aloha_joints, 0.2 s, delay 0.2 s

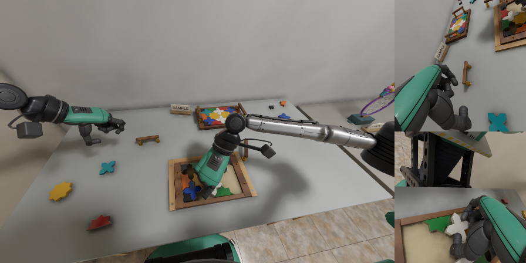R joints 76 56 -84 123 108 -74 -75, 295 -94 28, 1 0 -100, -72 69 -1, 17, tips 17 24 107, 17 67 108, 7 45 63, -10 42 56, -22 42 51. L joints 124 74 -122 114 110 -47 -29, 469 224 114, 1 0 -100, -52 85 0, 28, tips 16 -17 107, 16 -77 107, 6 -43 74, -10 -40 66, -22 -39 60. Torso joints 228. Base. Head -9 39. Camera 146 -13 458, 67 -12 -73, -16 -99 2
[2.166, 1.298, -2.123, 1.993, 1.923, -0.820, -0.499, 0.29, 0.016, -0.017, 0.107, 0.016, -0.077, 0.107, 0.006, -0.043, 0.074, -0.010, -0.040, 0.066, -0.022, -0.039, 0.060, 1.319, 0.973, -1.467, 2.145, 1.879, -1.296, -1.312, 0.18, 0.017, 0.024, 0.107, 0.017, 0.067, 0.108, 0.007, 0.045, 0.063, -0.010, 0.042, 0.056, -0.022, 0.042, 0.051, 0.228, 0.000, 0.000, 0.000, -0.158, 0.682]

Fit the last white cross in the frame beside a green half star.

[2.167, 1.299, -2.123, 1.994, 1.923, -0.820, -0.499, 0.29, 0.016, -0.017, 0.106, 0.016, -0.076, 0.108, 0.007, -0.043, 0.075, -0.010, -0.040, 0.065, -0.022, -0.039, 0.060, 1.297, 0.960, -1.480, 2.123, 1.859, -1.289, -1.340, 0.02, 0.017, 0.032, 0.104, 0.019, 0.058, 0.104, 0.007, 0.044, 0.063, -0.010, 0.042, 0.056, -0.021, 0.041, 0.051, 0.228, 0.000, 0.000, 0.000, -0.158, 0.682]
